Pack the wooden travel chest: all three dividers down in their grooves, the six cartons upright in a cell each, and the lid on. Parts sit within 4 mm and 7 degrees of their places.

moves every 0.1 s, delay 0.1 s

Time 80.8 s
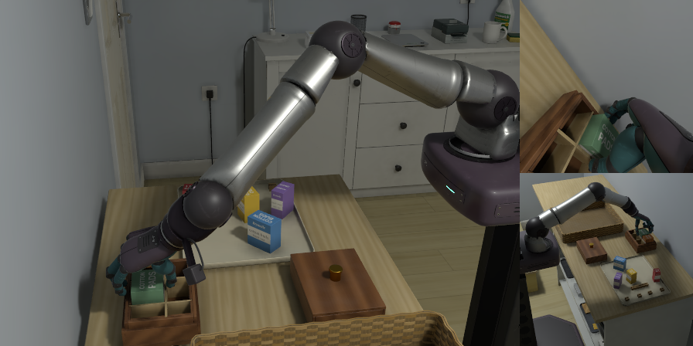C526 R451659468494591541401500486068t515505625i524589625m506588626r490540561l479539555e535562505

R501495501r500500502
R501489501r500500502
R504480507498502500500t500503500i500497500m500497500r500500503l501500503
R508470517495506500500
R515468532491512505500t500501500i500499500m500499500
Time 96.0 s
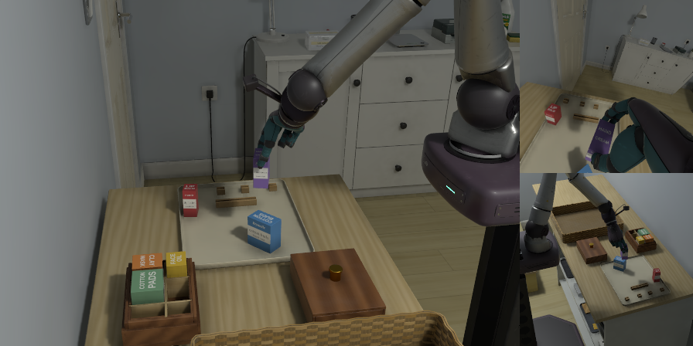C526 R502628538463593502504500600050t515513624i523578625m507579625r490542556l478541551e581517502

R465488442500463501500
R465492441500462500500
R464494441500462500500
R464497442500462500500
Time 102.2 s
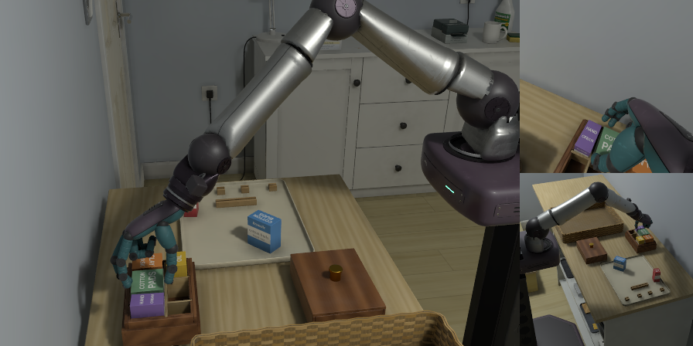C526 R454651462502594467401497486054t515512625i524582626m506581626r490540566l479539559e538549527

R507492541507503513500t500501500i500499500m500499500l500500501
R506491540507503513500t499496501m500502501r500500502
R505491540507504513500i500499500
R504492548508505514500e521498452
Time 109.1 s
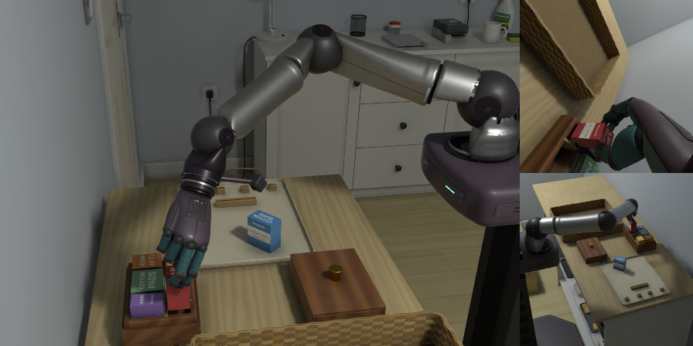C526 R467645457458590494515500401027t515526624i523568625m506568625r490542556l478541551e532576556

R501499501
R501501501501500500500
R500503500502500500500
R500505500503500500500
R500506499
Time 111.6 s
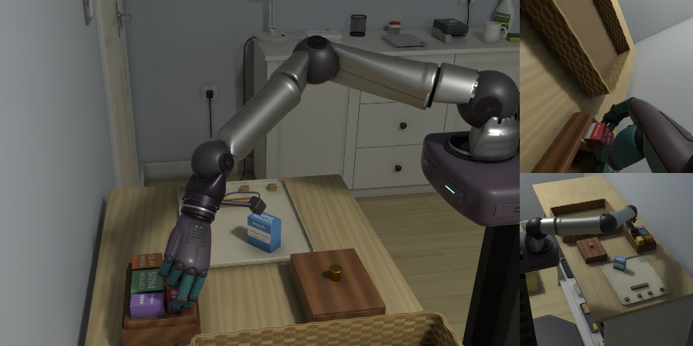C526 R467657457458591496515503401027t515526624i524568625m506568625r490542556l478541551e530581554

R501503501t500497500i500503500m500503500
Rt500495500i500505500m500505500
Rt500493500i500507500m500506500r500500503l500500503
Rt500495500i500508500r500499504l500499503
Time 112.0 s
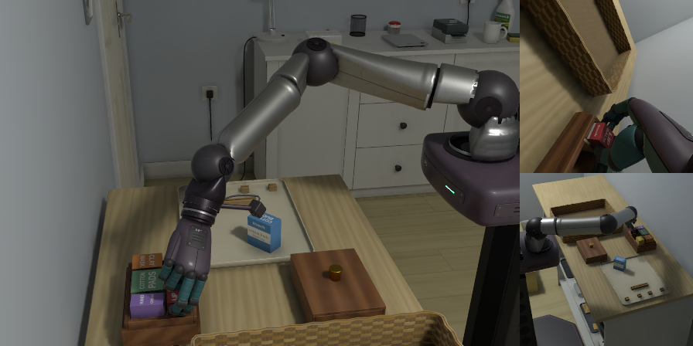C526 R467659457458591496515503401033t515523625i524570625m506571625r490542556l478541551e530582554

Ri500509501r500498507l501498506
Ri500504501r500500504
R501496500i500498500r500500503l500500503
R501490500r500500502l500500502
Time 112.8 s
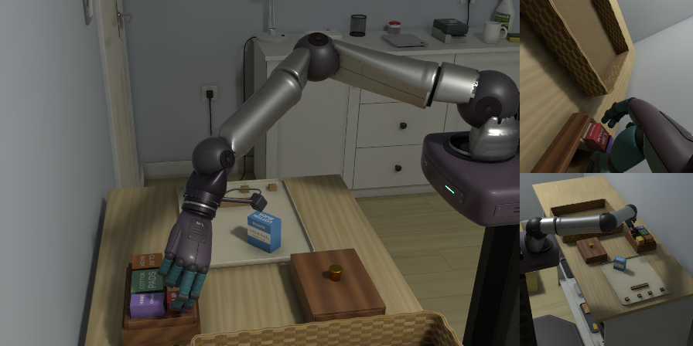C526 R467655457458591497515503401047t515516625i524578625m506578625r490541565l478539559e531578555

R527479549496517500500
R532486556495519500500
R533492558494520498500
R533495559494520496500
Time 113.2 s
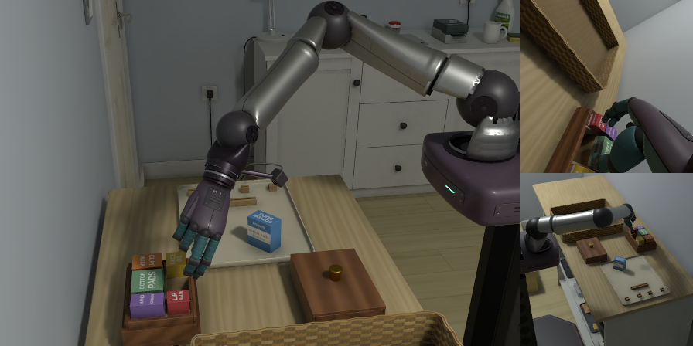C526 R474646472458591501497500400052t514513625i524580626m506580625r490540566l479539559e540562566

R533498560494520493500
R533499560493519491500
R532500560493519489500
R531500560494519487500
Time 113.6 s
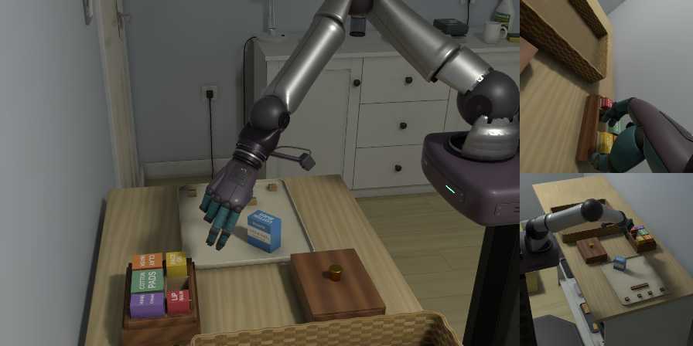C526 R485645491464593503475493403052t514513625i524580626m506580625r490540566l479539559e553548574

R530501559495520484500
R530503559496520480500
R528507556496519479500e536510536
R527511552496517481500
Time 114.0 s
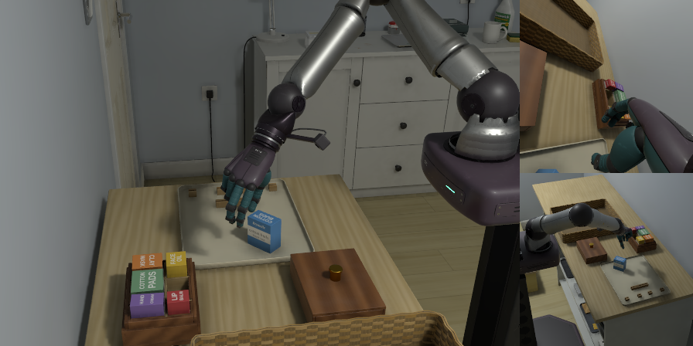C526 R495646511481598503453493412052t514513625i524580626m506580625r490540566l479539559e567546587

R522513541497514486500
R515514527498509492500
R508512515499505496500
hold
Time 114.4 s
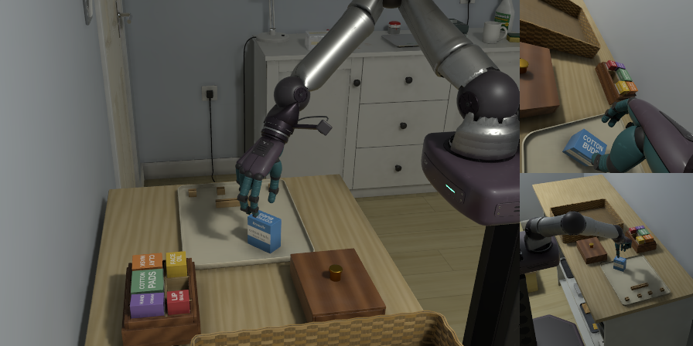C526 R503650525499600501438500421052t514513625i524580626m506580625r490540566l479539559e576549595

hold
hold
R501500500
hold
hold
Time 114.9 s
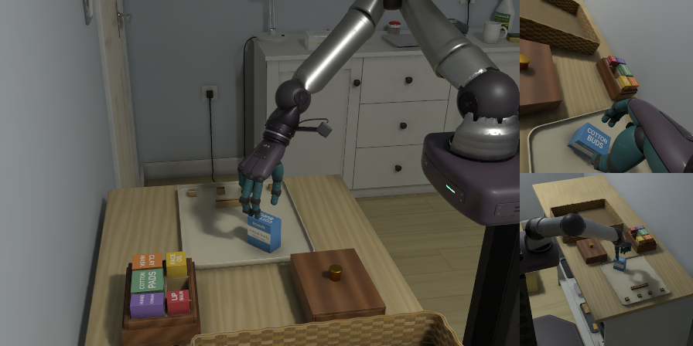C526 R504652527500600500437500422052t514513625i524580626m506580625r490540566l479539559e576551596

R501502499
R501506499t501506500i500495500m500495500
R501512499
R501517500i500495500m500495500
R501517500t500504500i500494500m500495500
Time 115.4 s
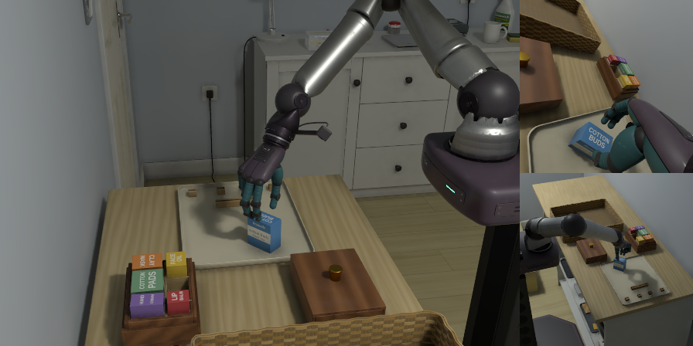C526 R504654527500600500437500422044t515517625i524576626m506577625r490540566l479539559e575551596

R501513499t500504500i500494500m500495500
R501508499t500504500i500494500m500495500
Rt500505500i500497500m500495500
Rt500502500m501500500
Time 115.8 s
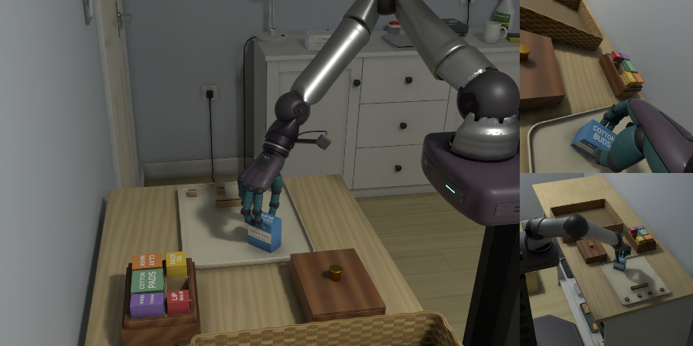C526 R504659527500600500437500422035t515520625i524570626m506571625r490540566l479539559e572553595

Rt500506499i500496499m500499499r500500499l500500499
Rt501511498i499494499m500497499r500500497l500500497
Rt501512497i499494498m499495498
R501496500i499494498r500500497
R501490500t501513497i499492498m500494498r500500497l501501498
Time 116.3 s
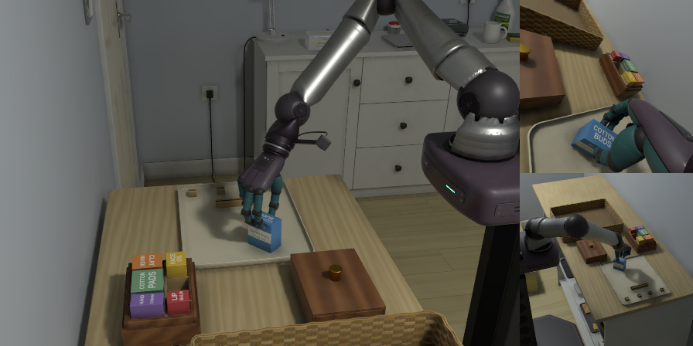C526 R504659527500600500437500422033t515522624i524570625m506570625r490540563l478540557e572553595

R500476499500501501500m500494499l501501498
R499460496r500500497l501501498
R495448490500504501500l500500498
R488441481499507502500r500501497l500500498
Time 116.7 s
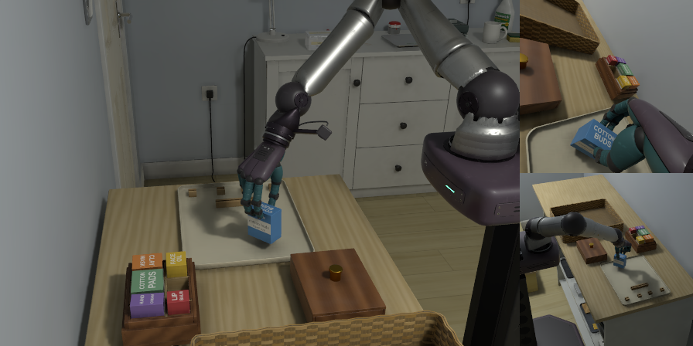C526 R503651526499600500436500423032t515522624i523569625m506570625r490540560l479541554e575550595

R481444471498511508500
R475452460495515517500r500501498l500501498
R474465455493517521500
R474476455492517520500
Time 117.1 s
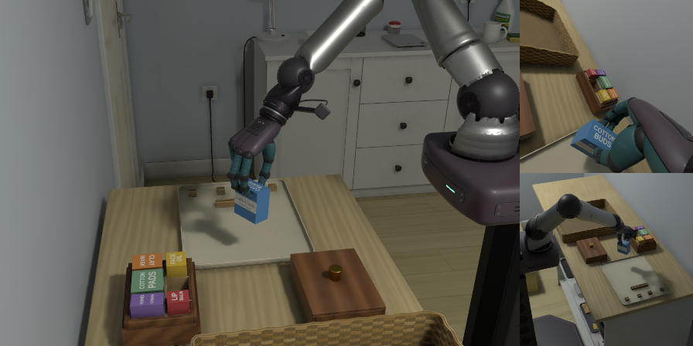C526 R497634517489599498427491432032t515522624i523569625m506570625r490541557l478541552e577535584

R473482458492516517500r500501499
R471486459493516513500
R468490457493517509500
R466494455494518504500
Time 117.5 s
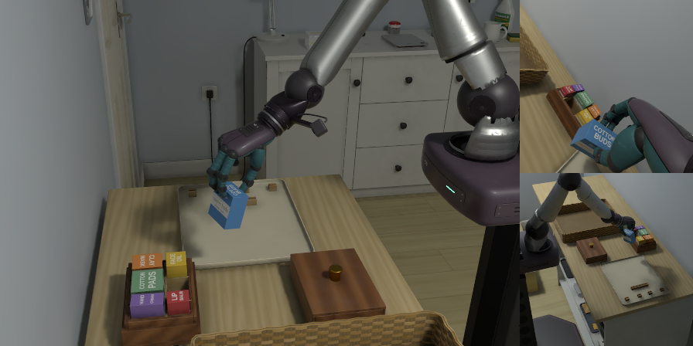C526 R487629502471596493419472448032t515522624i523569625m506570625r490542556l478541551e572520553

R466499455496518497500
R466502455498517492500
R469505457499516488500
R471506459501515484500
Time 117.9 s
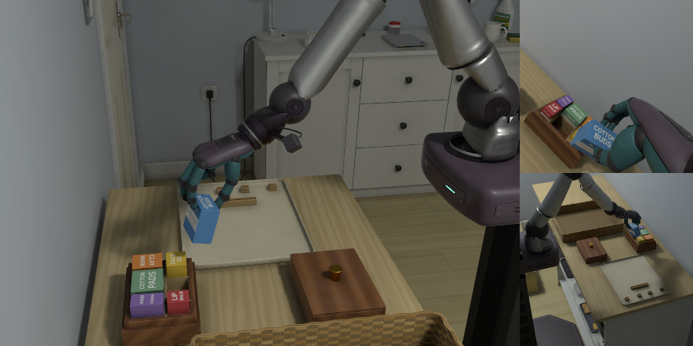C526 R475629488473596494410473467032t515522624i523569625m506570625r490542556l478541551e566519529

R473507461502513481500
R475509463502512482500
R479521467502510485500
R484531474503508489500
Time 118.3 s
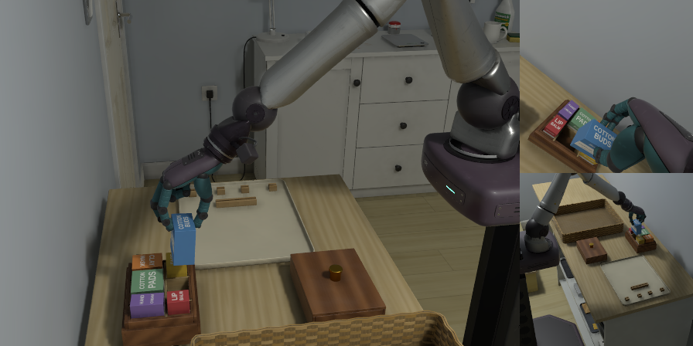C526 R468632477491600498403490480032t515522624i523569625m506570625r490542556l478541551e565526500

R491533485
R496526494501503497500
R500515499
hold
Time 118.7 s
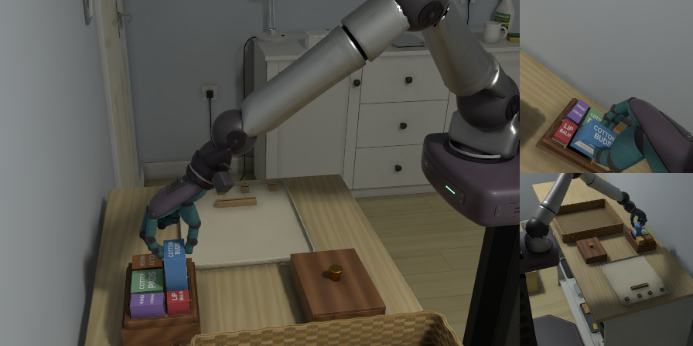C526 R464642471501600500401501487032t515522624i523569625m506570625r490542556l478541551e561537487

R501502501
hold
hold
hold
hold
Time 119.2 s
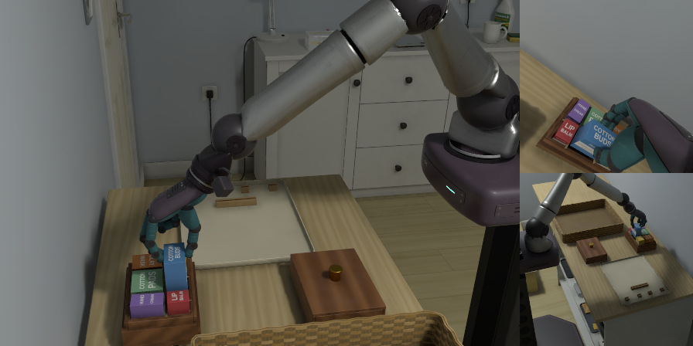C526 R464643470501600500401501487032t515522624i523569625m506570625r490542556l478541551e561538486

hold
R501499502
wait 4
R501501501501499501500
R502504500
R502506500501499501500
R501506500
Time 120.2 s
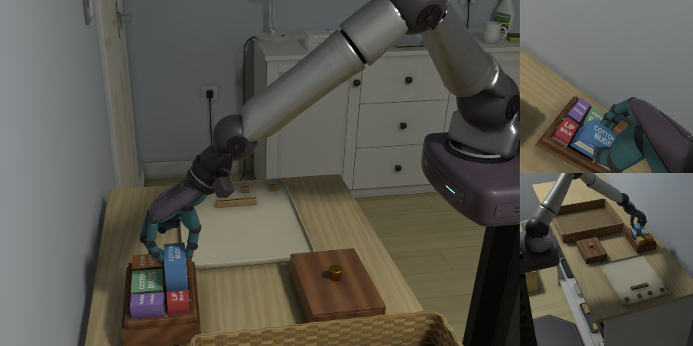C526 R464644471500600501401500486032t515522624i523569625m506570625r490542556l478541551e561538486

R501506501
R501506501
R501506501
R501506501
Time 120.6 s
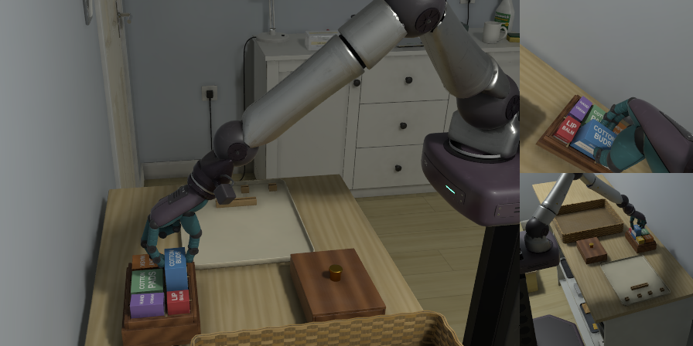C526 R464646470500600501401500486032t515522624i523569625m506570625r490542556l478541551e560540486

R501506501
R501506501
R501506501
R501506501
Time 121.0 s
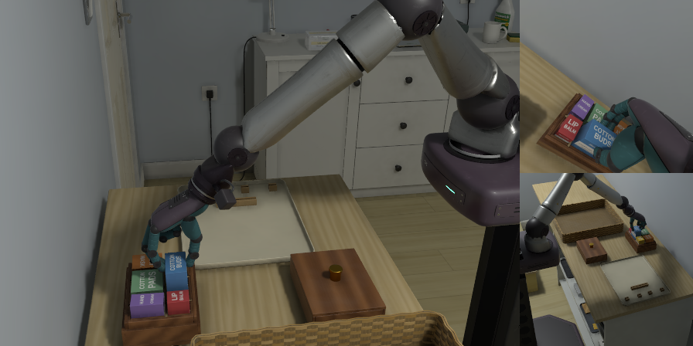C526 R464649470500600501401500486032t515522624i523569625m506570625r490542556l478541551e559541486

R500506501
R500506501
R500506501
R501506501t500508499i500495500m500496499r500501500
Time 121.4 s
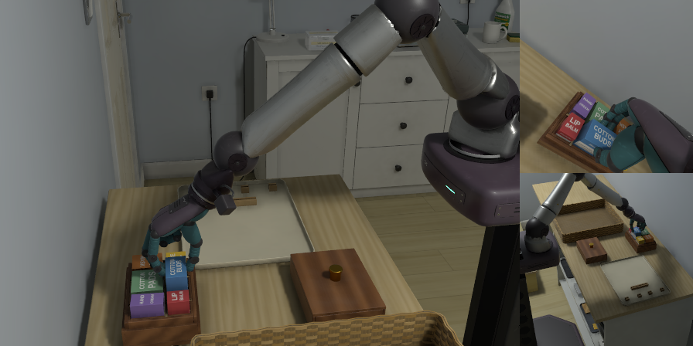C526 R464651470500600501401500486032t515522624i523569625m506570625r490542556l478541551e558542485

R501506501t500502500i500499500m500499500r500501500
R501505501t500498500i500502500m500502500r500499500
Rt500497500i500504500m500504500r500499500
Rt500494500i500508500m500507500r500499501l500500501
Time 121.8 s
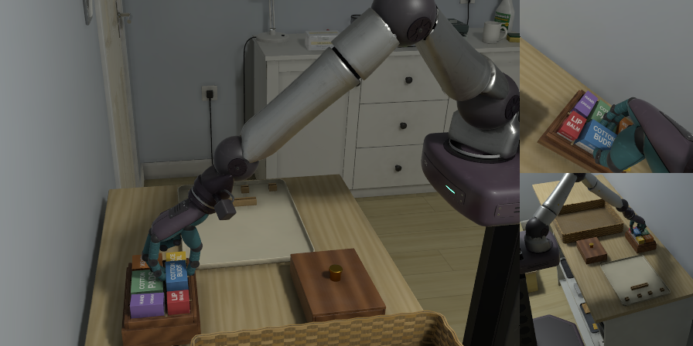C526 R464653470500600501401500486034t515521625i524570626m506570625r490543556l478541551e557543485

Rt500494500i500509500m500507500r500498503
Rt500497500i500509500m500504500r500499506l501498505
Ri500506499r500499504l500499503
Rt500505500i500500499m500497500r500500507l501498506
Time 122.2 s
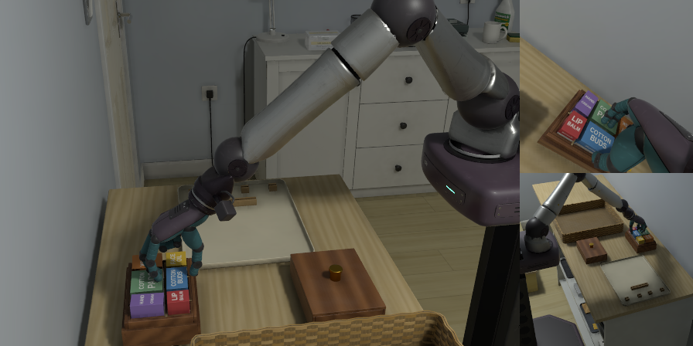C526 R464653470499600501401500486049t515515625i524578626m506578625r490540560l478541553e557543485

R503497502500499500500i500498500m500498500r500500504
R506492502500498501500t501509499i500495500m500497499r500501501l501500502
R519490505499493503500t501512498i500493500m500495499r500500497l500500498
R534490508497487508500t501511498i500493500m500495499l501500497
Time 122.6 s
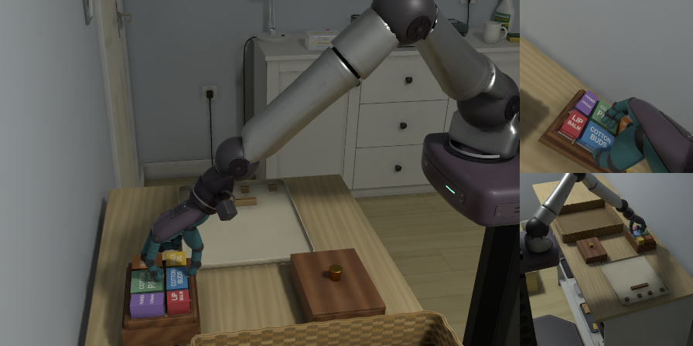C526 R464653470499600501401499485042t515520624i524578625m506576625r490540565l479539559e557542486

R548493512495482514500t499496501i500500501m500500501r499500500l501500500
R556493512494478520500i500500501m500501501r500500502l500500502e489472592
R562493509494475523500i500501500r500500502l500500503
R567493507495473522500t500497500r500500502
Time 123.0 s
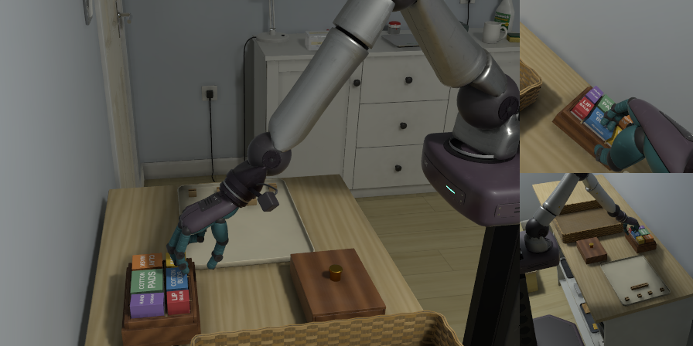C526 R477651474487599497406487469035t515523624i524574626m506573625r490540564l479539558e555532507

R571494506497472518500l500500501
R572496507501471513500
R572498509504471506500
R571500510508471500500
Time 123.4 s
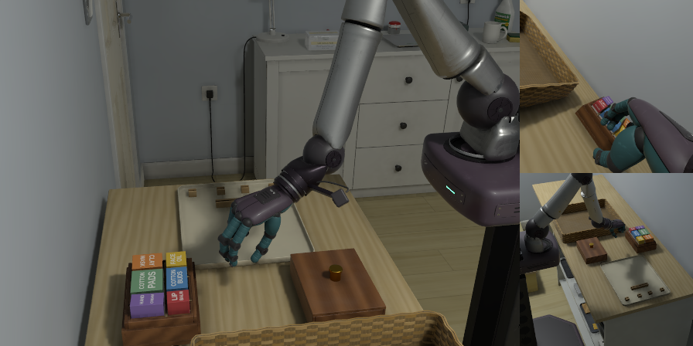C526 R497649476468594488424467444038t515520624i524574625m506573625r490540566l479539559e555528525

R567501510511472492500
R563502509514473484500
R556504509515476479500
R548505510514479479500
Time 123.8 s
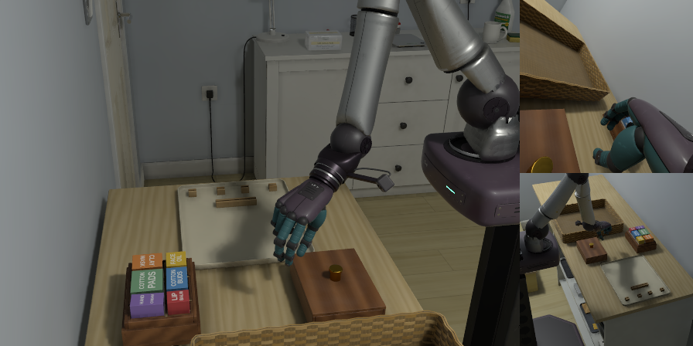C526 R520649478476596488445477420038t515520624i524574625m506573625r490540566l479539559e562523533

R538506511512483482500
R526506510508488489500
R516506508504492495500
R510505504
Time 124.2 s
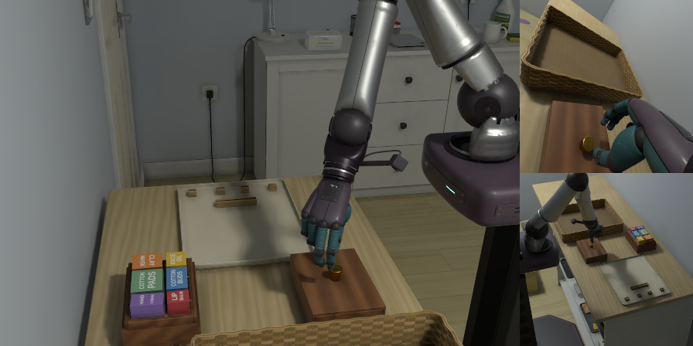C526 R535651481498600499461498408038t515520624i524574625m506573625r490540566l479539559e563525550

R506504502
hold
hold
hold
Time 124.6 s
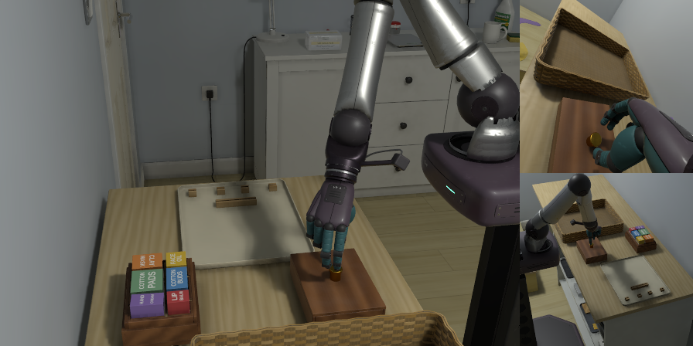C526 R537653482499600500465500406038t515520624i524574625m506573625r490540566l479539559e562527554

hold
hold
R501500500
R501500499
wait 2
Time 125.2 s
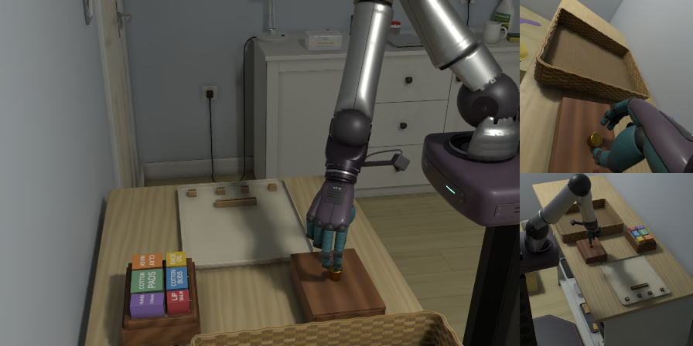C526 R537653482500600500465500406038t515520624i524574625m506573625r490540566l479539559e562527553

hold
R501504501
R501508501t500505500i500495500m500495500
R501515500
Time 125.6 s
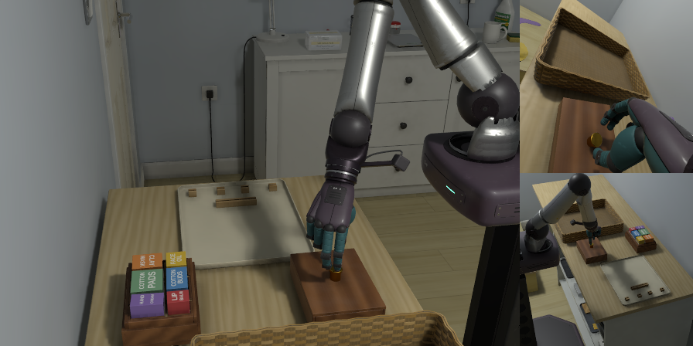C526 R537653482500600500465500406038t515520624i524574625m506573625r490540566l479539559e561527552

R501520500t500505500i500495500m500495500
R501518501t500504500i500495500m500495500
R500513501t500504500i500495500m500495500
R500508501t500504500i500495500m500495500
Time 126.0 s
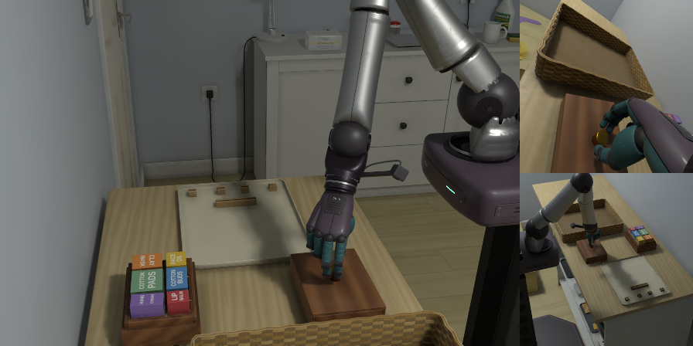C526 R537659482500600500465500406026t515526624i524567625m506567625r490540566l479539559e557528544

R501505501t500504500i500495500m500495500
Rt500504500i500495500m500495500
Rt500499500i500495500m500495500
Rt500501500i500499500m500499500
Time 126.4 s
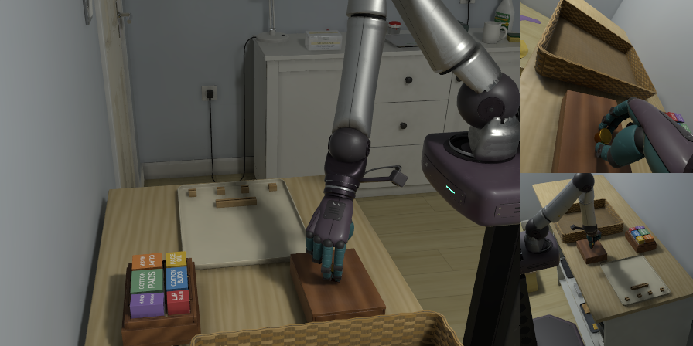C526 R537661482500600500465500406017t515529625i524562626m506561626r490540566l479539559e556529542

R501500501t501509498i499497499m500497498r500500499l500500499
Rt501517495i499495498m500495497r500500497l500500497
Rt502520493i498492497m499492496l501500497
R501496500t502518494i499491497r500500497
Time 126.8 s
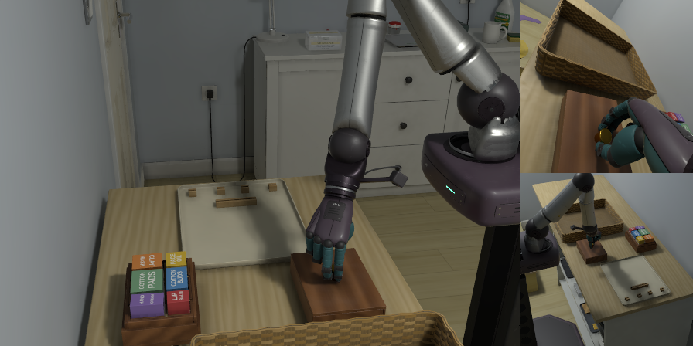C526 R537661482500600500465500406014t515531624i524560626m506560625r490540564l479539558e556529542

R501490500t502518494i498490496m499491496r500500497l501501498
R499482500l501500498
R497474500500499500500r500500497l500500498e514498538
R494470500l500500498e512511564
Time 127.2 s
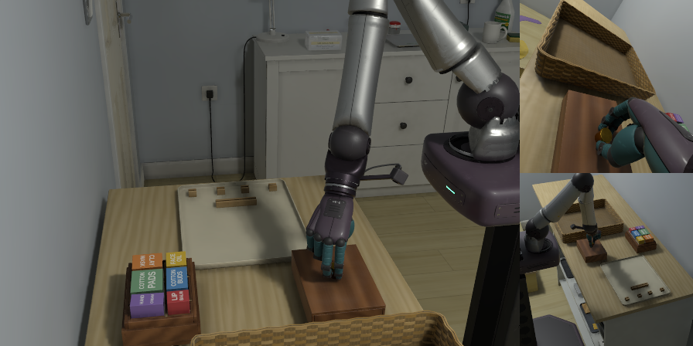C526 R537659482500600500465500406012t515532624i524560625m505559625r490540561l479540555e557528544

R489465500500500501500r500501497l500500498e511525578
R477460499498501504500e511532577
R464455497496501508500t501517495l500501498
R451459494493500515500
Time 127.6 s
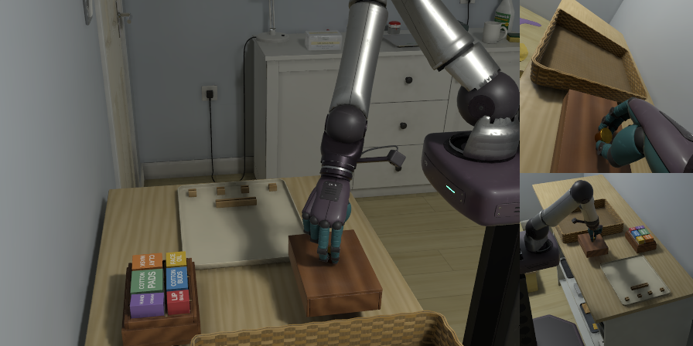C526 R534649482499600500465500406012t515532624i523560625m505559625r491540558l479539553e561533565

R444468492490500521500r499501499
R439477491489500522500e503471458
R436483491490500521500r500501499l500501499e493482461
R433488491492500515500e479512489
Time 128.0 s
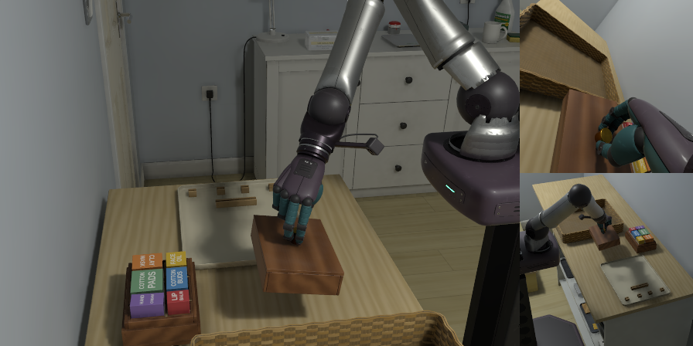C526 R516639479480598491466485407012t515532624i523560625m505559625r490541557l479540551e564531566

R432494492495500511500e468544521
R439497494498500505500r499502499e465570544
R449497495499500501500e469576545
R458497497500500498500e475570533
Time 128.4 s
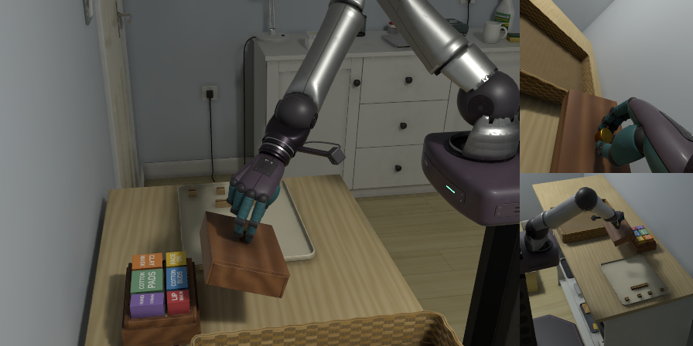C526 R494636475467593485470474408012t515532624i523560625m505559625r490542556l478541551e555541569

R458497495501500495500e475563516
R448498493505501489500e467563496
R439500491507501483500
R435503491509501479500
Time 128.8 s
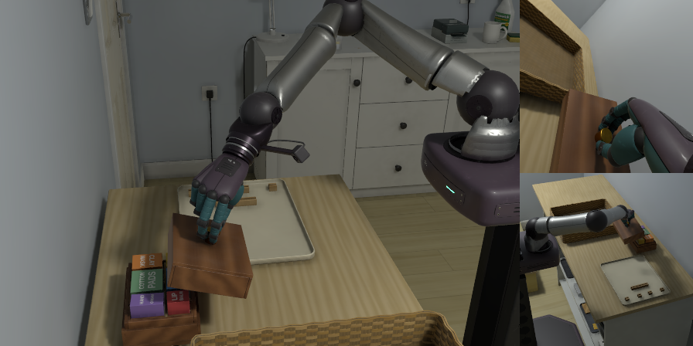C526 R479636474472595487468478408012t515532624i523560625m505559625r490543556l478541551e546563576

R442505491508500479500
R458506494505500485500t500517494
R474506497
R487504500501500498500
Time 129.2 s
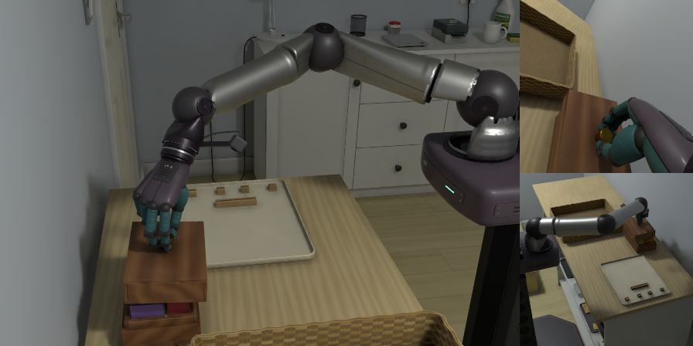C526 R460638471494600495464494407012t515532624i523560625m505559625r490543556l478541551e534577561

R495501501
hold
hold
hold
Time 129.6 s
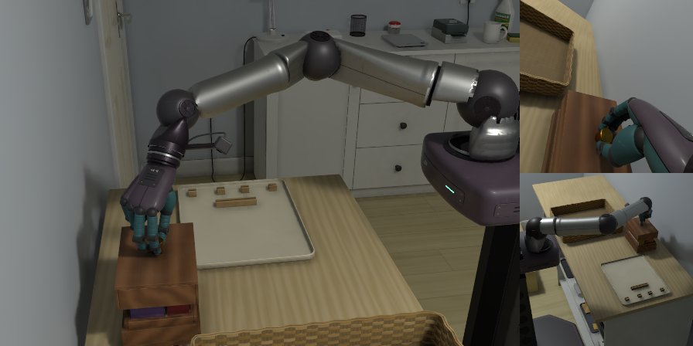C526 R457639471496600496464495407012t515532624i523560625m505559625r490543556l478541551e532579557

hold
hold
R501497501
hold
hold
